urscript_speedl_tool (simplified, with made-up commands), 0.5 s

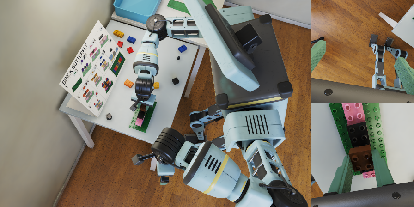R -1 1182 571, 1 100 1, -95 0 32, 30. L 68 847 199, 0 100 0, -3 0 100, 110. Base. Camera 2023, 5 89 45, 100 -5 0

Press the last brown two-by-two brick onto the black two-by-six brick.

right: speedl(in_tool([-0.001, 0.000, 0.015, 0.00, 0.00, 0.00]), a=5)
right: rq_move(215)
left: speedl(in_tool([0.000, 0.000, 0.000, 0.00, 0.00, 0.00]), a=5)
left: rq_move(0)
set_base([0.000, 0.000, 0.000])
